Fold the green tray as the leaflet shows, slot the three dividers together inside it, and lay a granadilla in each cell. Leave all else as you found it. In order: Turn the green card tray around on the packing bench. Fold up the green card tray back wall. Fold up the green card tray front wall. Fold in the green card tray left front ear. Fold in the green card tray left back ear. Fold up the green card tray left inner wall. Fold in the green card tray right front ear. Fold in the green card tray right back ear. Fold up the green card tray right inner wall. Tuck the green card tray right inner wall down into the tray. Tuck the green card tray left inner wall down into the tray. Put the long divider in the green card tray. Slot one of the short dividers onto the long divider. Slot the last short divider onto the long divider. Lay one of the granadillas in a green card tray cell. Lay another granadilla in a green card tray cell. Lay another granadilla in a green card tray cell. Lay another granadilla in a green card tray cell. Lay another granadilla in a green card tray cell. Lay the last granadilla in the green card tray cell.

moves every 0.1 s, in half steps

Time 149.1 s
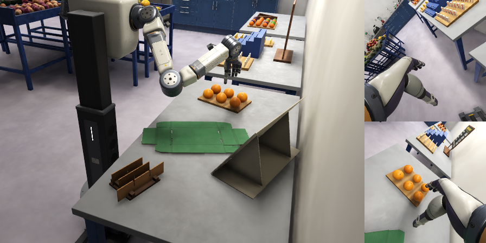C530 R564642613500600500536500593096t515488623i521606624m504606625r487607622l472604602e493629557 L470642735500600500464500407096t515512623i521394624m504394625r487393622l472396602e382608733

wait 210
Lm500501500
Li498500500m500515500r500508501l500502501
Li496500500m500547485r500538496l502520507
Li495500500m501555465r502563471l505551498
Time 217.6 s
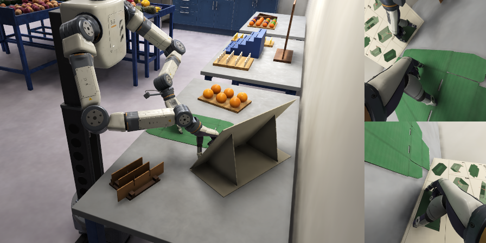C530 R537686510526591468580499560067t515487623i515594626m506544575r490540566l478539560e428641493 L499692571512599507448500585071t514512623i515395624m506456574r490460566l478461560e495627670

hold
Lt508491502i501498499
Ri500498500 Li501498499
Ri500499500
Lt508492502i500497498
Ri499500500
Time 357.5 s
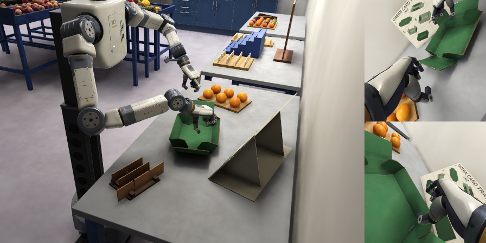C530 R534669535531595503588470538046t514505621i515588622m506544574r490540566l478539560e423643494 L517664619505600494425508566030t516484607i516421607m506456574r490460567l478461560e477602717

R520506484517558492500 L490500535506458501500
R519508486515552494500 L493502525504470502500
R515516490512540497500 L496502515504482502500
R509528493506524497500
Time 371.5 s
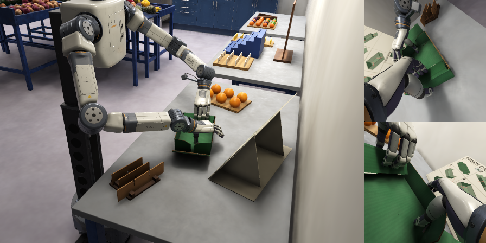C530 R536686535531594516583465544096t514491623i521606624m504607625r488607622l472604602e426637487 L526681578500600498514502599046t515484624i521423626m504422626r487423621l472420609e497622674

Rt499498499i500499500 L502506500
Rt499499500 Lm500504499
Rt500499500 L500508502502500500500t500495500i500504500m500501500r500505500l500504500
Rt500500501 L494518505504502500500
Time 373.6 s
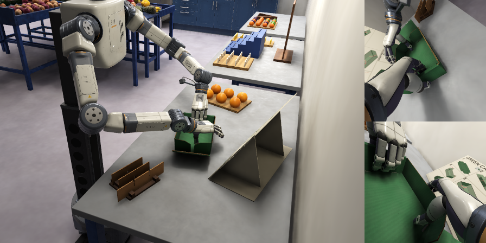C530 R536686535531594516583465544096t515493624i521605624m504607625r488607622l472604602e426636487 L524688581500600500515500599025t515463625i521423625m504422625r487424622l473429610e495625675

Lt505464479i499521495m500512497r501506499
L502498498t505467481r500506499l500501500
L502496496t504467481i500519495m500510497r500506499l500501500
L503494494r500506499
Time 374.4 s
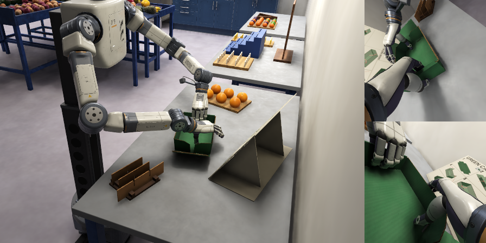C530 R536686535531594515583466544096t515492623i521606624m504607625r488607622l472604602e426636487 L524688582500600501514499599009t516455622i521432624m504431624r488431620l473427610e495625676

Lt504470483m500505499
Rt503500500 L501496490i500514496m500505499r500504499l500501500
Rt504500500 L501492490t504472484i500513496m500505499r500505499l500502500
Rt506500500 Li500514495
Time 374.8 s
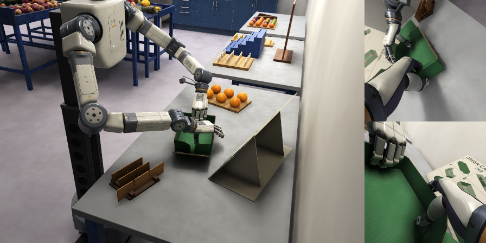C530 R536686535531594515583466544096t513492623i521606624m504607625r488607622l472604602e426636487 L524687582500600501515499599004t516452621i521434624m504433624r487433621l473429610e495624676

Li499515495m500506498
Rt507499500i500498500 Lt503472484r501505499l500502499
Ri500496501 Lr501506499
Rt508499500i500495501 L503496494l500502500
Ri500495502 Lr500506498
Rt509499500i500494502 L503498494
Ri500494502 L503510494
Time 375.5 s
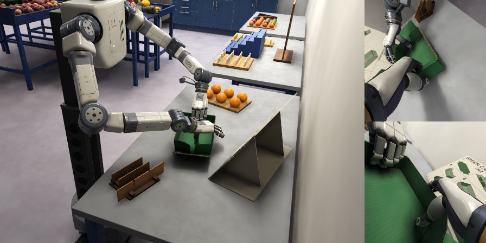C530 R536686535531594515583465544096t513492623i521603625m504607625r488607622l472604602e426636487 L524687582500600501515499599004t516452622i521434624m504433624r487433621l473432609e495624676

Rt509499500i500492502 L503520494
Rt510499500 L503520494
Ri501493502 L503520494t503473484
Ri501493502 L503524494
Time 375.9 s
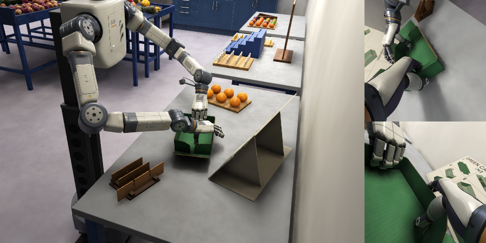C530 R536686535532594515582465544096t515491623i520600626m504607625r488607622l472604602e426636487 L524689582500600500515500599003t516452622i521434624m504433623r487434621l473432609e494625675

Rt509500500 L503528494t505470481r501504499
L503532494
L501532494
Rt504500500
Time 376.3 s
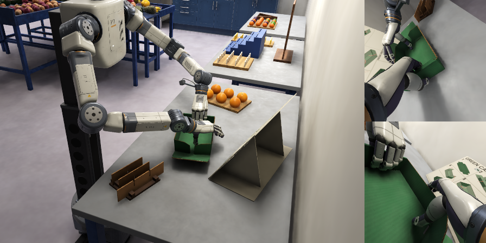C530 R536686535532593516582464544096t520491623i520599626m504607625r488607622l472604602e426636487 L524690582501600499515501599003t517452622i521435624m504434623r488434621l473432609e494626675

L501528494
Rt502500500
Rt501500500
hold
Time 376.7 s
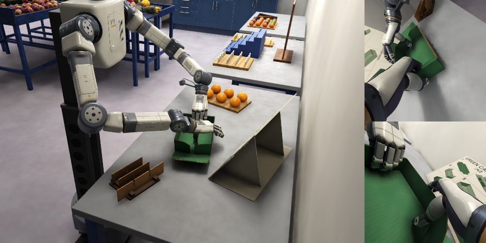C530 R536686535532593516582464544096t519491623i520599626m504607625r488607622l472604602e426636487 L524690582501600499515501599003t517452622i521435624m504434623r488434621l473432609e494626675

Rt500503502m500498500r500499500
R498514500t497520503i501499500m500488500r500488500l501492504 L499522494
R498500500t496518502i501502500m500488500 L499514494
R500474500t497514501m500488500r500489500 L501508494
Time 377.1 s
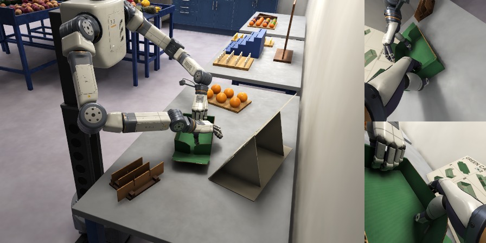C530 R535686535531594516583465543079t516505625i520602625m504597625r488597622l472598605e426637487 L524690582501600499515501599003t517452622i521434624m504434623r488434621l473432609e494626675

R502438500t499506499i501500500m500488500r500489500l500494503 L499502494
R500406498500498500500t499507499m500488500r500489500l500489503 L500498500
R498388496498496500500t500508500i500501500m500488500r500489500l500481503 Lt503472483i500517495m500507498r500504499
R487400475494486505500t500499500i500499500m499500500r500501500l500495501
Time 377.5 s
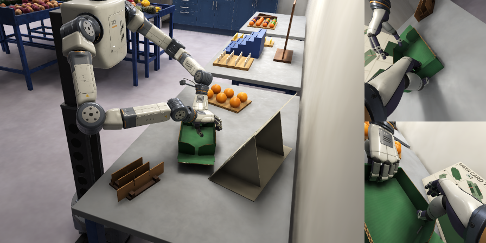C530 R535670535531594517582465545063t515514624i521602625m504582625r488584622l473584609e425633483 L524689581500600500515500599003t517451621i521432624m504433624r488434621l473432609e494626675

R473428441487470510500t501514498i500488501m500497499r500503500l500504500
R461456410480456514500t500501500i500494500m500495500r500495500l500497499 L500502498
R454472401478448517500t500502500i500491499m500495500r500489500l500493500
R452482399478446517500t499498500i500492499m500496500r500494500l500492499
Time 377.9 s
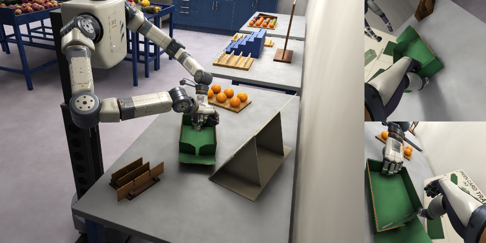C530 R528659520520597512571477567052t515518624i521592626m504578625r488579622l473580610e426618472 L524689581500600500515500599003t517451621i521432624m504433624r488434621l473432609e494626675

R450488401480444516500t500501500i500490500m500497500r500496500 Li499518494
R450498401478446517500i500488500
R452506401478446517500t500504500i500497500l500501500
R452518401478446519500t501521495i500491499m500494499l500500501
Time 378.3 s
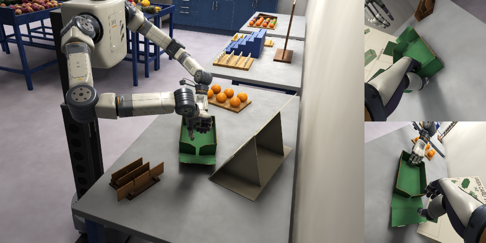C530 R518658501507600502543495590043t515520624i521579625m504575625r488575622l472577609e427611468 L524689581500600500515500599003t517451621i520432624m504433624r488434621l473432609e494626675

R451526403478446519500t500499500i500495500m500499500
R461544424481458514500t501506499i500492500m500498500l500499500
R476566452487474510500t499489502i500499500m500503501
R490574481
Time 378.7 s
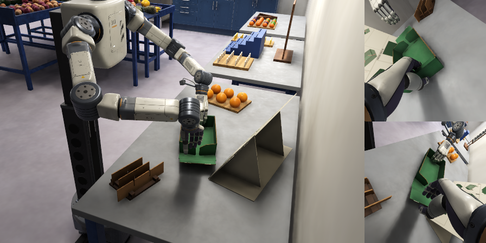C530 R510666485499600491516509598031t516527623i521573625m504573625r488575622l472577609e431610469 L524689581500600500515500599003t517451621i520432624m504433624r488434621l473432609e494626675

R497562492m500502500
R500538498
R500518500
hold
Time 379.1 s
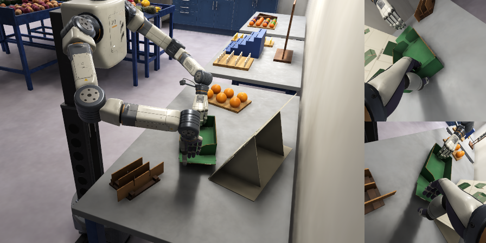C530 R510675485498599490515510598040t514520624i521574625m504574625r488575622l472577609e432613471 L524689581500600500515500599003t517451621i520432624m504433624r488434621l473432609e494626675

hold
Lt502473484i500519494
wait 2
Lt502472483m501508498l500502500
hold
L498500500
Lm500508497l499499500
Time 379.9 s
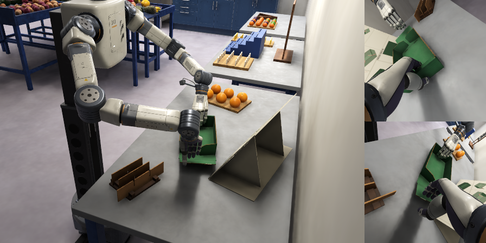C530 R510675485498599490515510598040t514520624i521574625m504574625r488575622l472577609e432613471 L524689581500600500515500599003t517451622i521432624m504433624r488434621l473434609e494626675

hold
hold
R532504514500490500500
R560500535500482500500
R559470576500482500500
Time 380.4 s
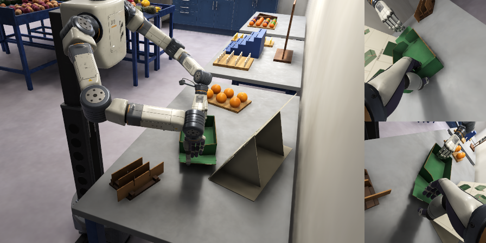C530 R515675487499599490509510599040t514520624i521574625m504574625r488575622l472577609e438614474 L524689581500600500515500599003t517451622i521432624m504433624r488434621l472433609e494626675

R532440603 L502502502
R509440610e508494501
R503462596e511498505
R504486586
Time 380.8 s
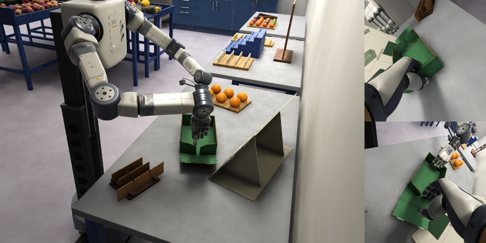C530 R519665507500599489506511599040t514520624i521574625m504575625r488575622l472577609e443613476 L524689581500600500515500599003t517451622i521432624m504433624r488434621l472433609e494626675

R507502578
R506512568
R504518556
R501524542
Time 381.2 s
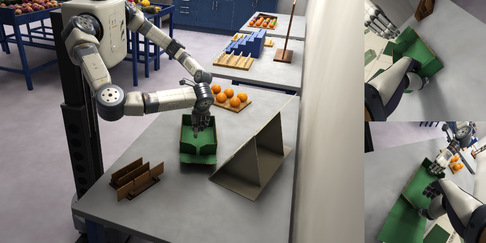C530 R520666521499599489506511599040t514520624i521574625m504575625r488575622l472577609e445616479 L524689581500600500515500599003t517451622i521432624m504433624r488434621l472433609e494626675

R502528532
R502532516
R502532502 L500500500t501472483i499520493
R499532490502500500500
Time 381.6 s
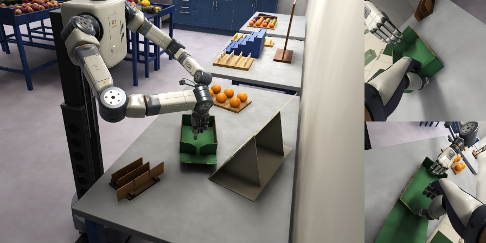C530 R521672525499599489506511599040t514520624i521574625m504575625r488575622l472577609e446619482 L524689581500600500515500599003t517451622i521432624m504433624r488434621l472433609e494626675

R498530484504500500500
R498532486508500499500
R501534488508500499500
R500526496506500499500
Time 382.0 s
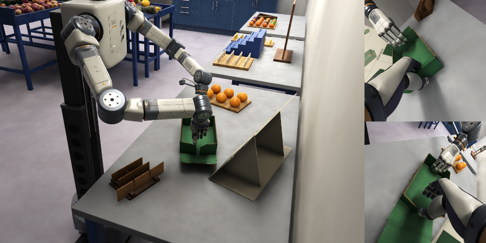C530 R520679522500600494506506600040t514520624i521574625m504575625r488575622l472577609e445621483 L524689581500600500515500599003t517451622i520432624m504433624r488434621l472433609e494626676

hold
Rt502500500
hold
hold
